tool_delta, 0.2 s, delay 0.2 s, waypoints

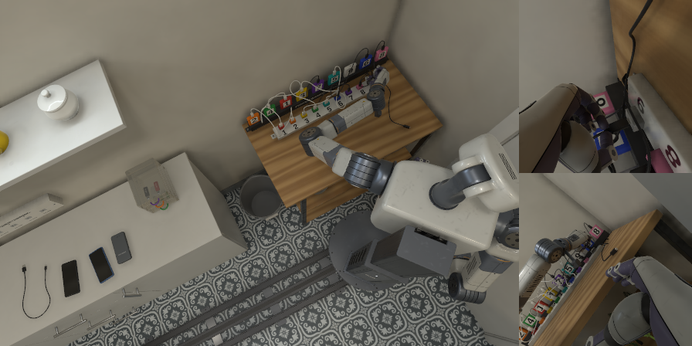R 482 1415 453, -92 -2 39, 39 -1 92, 96, tips 15 -12 123, 21 106 124, 4 106 125, -13 107 122, -28 104 102. L 341 1365 921, -40 45 80, -89 0 -45, 0, tips 18 -35 105, 19 -53 106, 6 -44 74, -10 -41 65, -21 -39 59. Base. Camera 2256, -13 94 32, 99 13 0

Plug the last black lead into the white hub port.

R500501500501499499500r500500500 L512503506500500500501t503482491i503515490m500500495r500500496l501499496 B500500500
